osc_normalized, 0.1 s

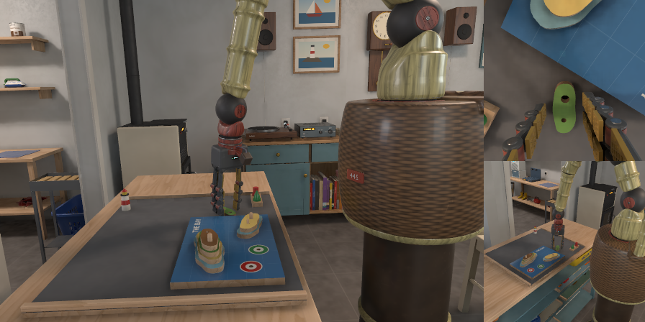R 480 -205 38, 3 -13 -99, 97 24 0, 48. Base. Camera 789 678 368, -37 -91 -21, -92 38 -3

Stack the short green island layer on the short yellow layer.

[-0.003, 0.002, -0.005, 0.000, 0.000, 0.000, 0.27, 0.000, 0.000, 0.000]
